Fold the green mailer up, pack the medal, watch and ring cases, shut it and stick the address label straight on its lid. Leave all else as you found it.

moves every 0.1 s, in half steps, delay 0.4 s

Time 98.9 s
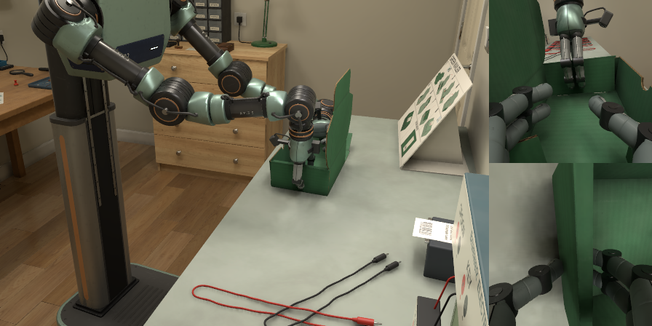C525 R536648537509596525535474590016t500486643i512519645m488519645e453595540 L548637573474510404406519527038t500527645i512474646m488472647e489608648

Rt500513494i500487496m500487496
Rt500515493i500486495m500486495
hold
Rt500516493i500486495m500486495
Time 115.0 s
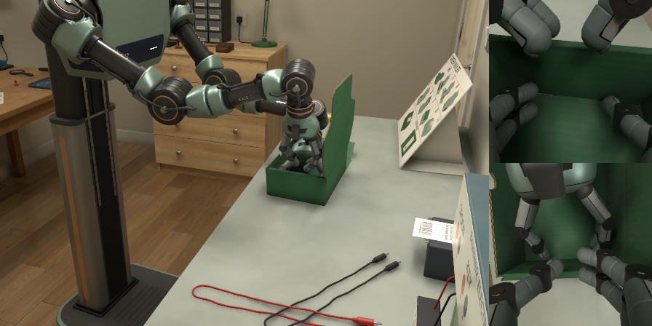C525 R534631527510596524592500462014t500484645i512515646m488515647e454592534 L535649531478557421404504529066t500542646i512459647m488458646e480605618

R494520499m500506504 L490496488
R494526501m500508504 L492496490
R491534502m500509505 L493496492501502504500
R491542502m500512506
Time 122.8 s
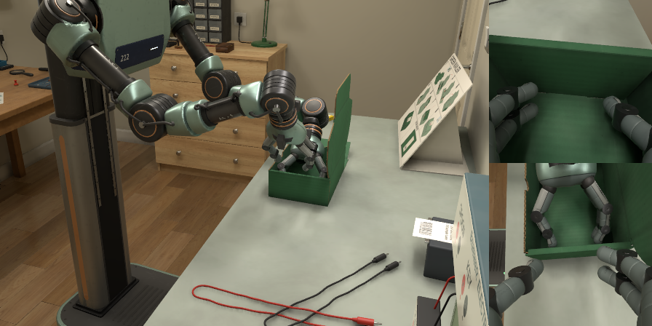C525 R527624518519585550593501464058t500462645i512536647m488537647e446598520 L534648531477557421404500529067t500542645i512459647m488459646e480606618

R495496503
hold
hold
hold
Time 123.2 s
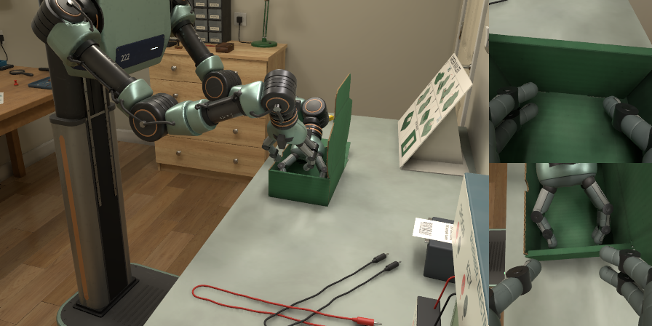C525 R527624518519585550593501464059t500461645i512537647m488538647e446598520 L534648532477557421404500529067t500542645i512459647m488459646e480606618

R498498502 L513486532506510489500
L527472563513518480500t500499500i500501500m500501500
L530458578513516480500
L525452581511512486500
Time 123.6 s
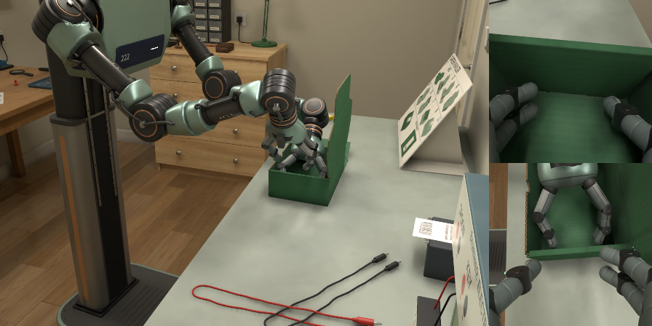C525 R527624518519585550593501464059t500461645i512537647m488538647e446598520 L534648532477557421404500529067t500542645i512459647m488459646e480606618

L519444580508508492500t500496500i500503500m500503500
L514438577505504495500t500497500
L512436576507500497500t500494500i500504500m500504500
L511440570t500499500i500501500m500501500
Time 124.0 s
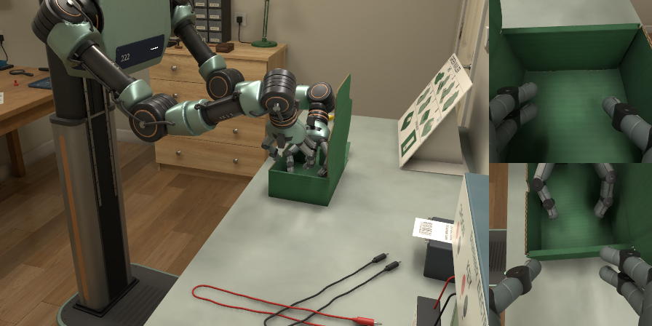C525 R527624518519585550593501464059t500461645i512537647m488538647e446598520 L541641547477567429409510539065t500542645i512460647m488459646e483606624

L508462547t500501500
L500488516502502500500
hold
hold
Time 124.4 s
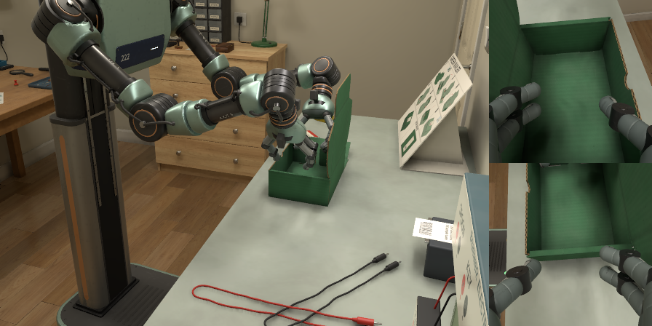C525 R527624518519585550593501464059t500461645i512537647m488538647e446598520 L544628563478570432409510541058t500537646i512463647m488462647e486607633

hold
hold
R473498474498528500500
R449498444498554500500
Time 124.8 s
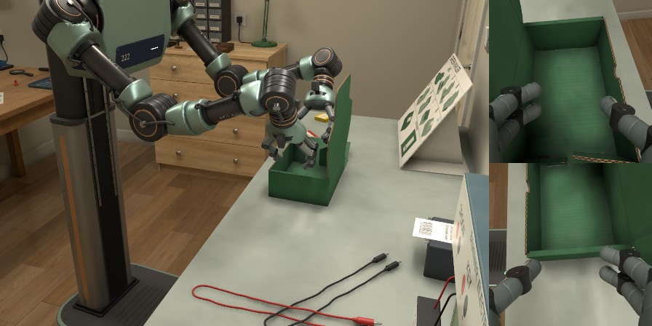C525 R527624518519585550593501464059t500461645i512537647m488538647e446598520 L545626565477571433410510541060t500539645i512462647m488462647e487607634

R433496434498562498500
R426492435498564498500
R419490439500562498500
R411484448501560496500
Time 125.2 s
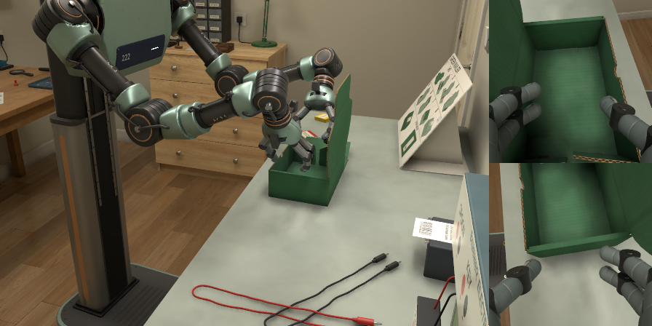C525 R522624513528585544584500446059t500461645i512537647m488538647e438605518 L545626565477571433410510541060t500539645i512462647m488462647e487607634

R404476460503556495500
R399472474508550493500
R427478488507532495500
R469490499
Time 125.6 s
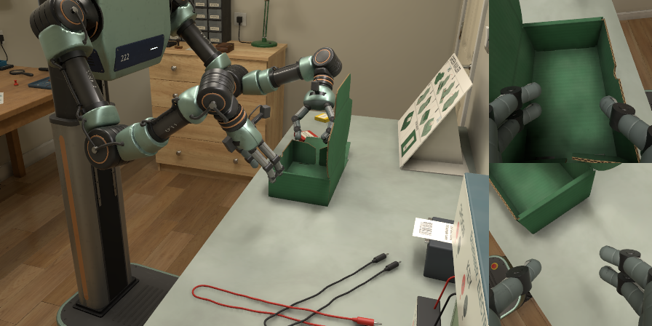C525 R504621499547585525550498413059t500461645i512537647m488538647e414615508 L545626565477571433410510541060t500539645i512462647m488462647e487607634

R498498502502502500500
hold
hold
R496496501
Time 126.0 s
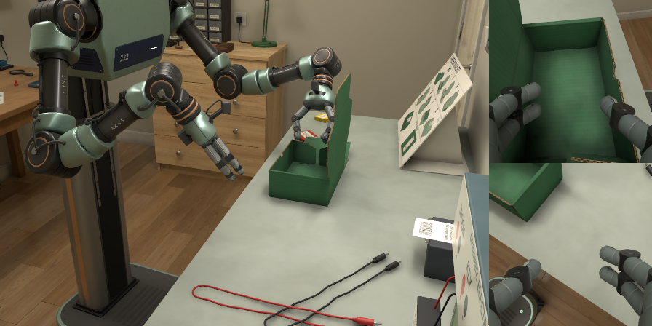C525 R490617495555582515527500404059t500461645i512537647m488538647e393613498 L544626565477571433410510541060t500539645i512462647m488462647e487607634

L496496501 B500502502
B501509513
B502517525
R504498509498500500500 B503521530
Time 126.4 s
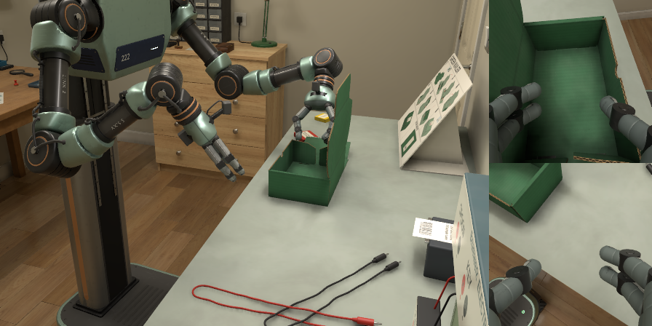C525 R490617495555582516527500404059t500461645i512537647m488538647e392612497 L545626565477571433410510541060t500539645i512462647m488462647e487607634

B502515520
hold
hold
hold
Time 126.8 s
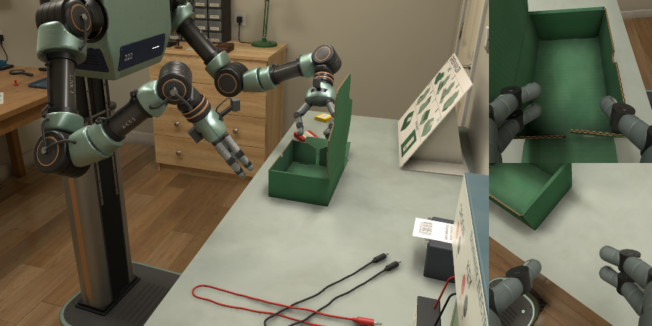C525 R499618506554582519533500406059t500461645i512537647m488538647e402613502 L550626579481571432407510536060t500539645i512462647m488462647e489607645

hold
hold
hold
hold
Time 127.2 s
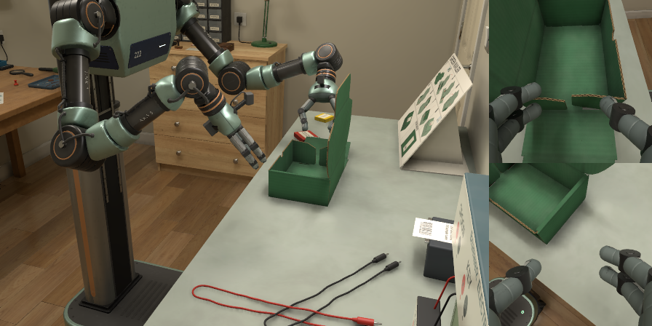C525 R502617509554582519534500406059t500461645i512537647m488538647e403612504 L551626582482571432407510535060t500539645i512462647m488462647e489607647

hold
hold
R500500500500498500500i500501500m500501500 L499500504t500499500i500501500m500501500
R514502503501486496500t500499500 L512508529499500504500t500491500i500509500m500509500
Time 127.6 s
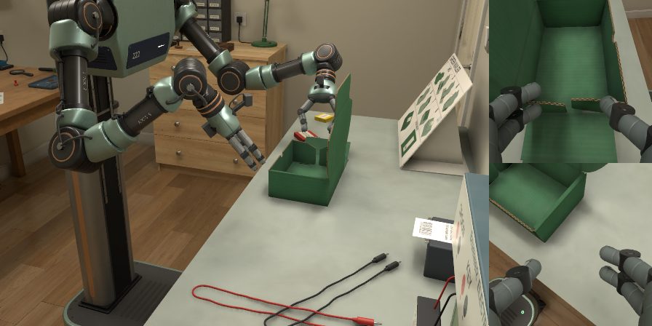C525 R502617509554582519534500406059t500461645i512537647m488538647e403613503 L551626583482571432407510535060t500539645i512462647m488462647e489607647

R526506504501472494500i500502500 L525516553498498508500t500488500i500512500m500512500
R534508503502464492500t500499500m500501500 L529520564498498510500t500488500i500512500m500512500
R534510503502464492500t500498500i500502500m500502500 L529520564496500509500t500496499i500503499m500503499
R530508503502466492500 L527520561495504503500t500488497i500510498m500509498
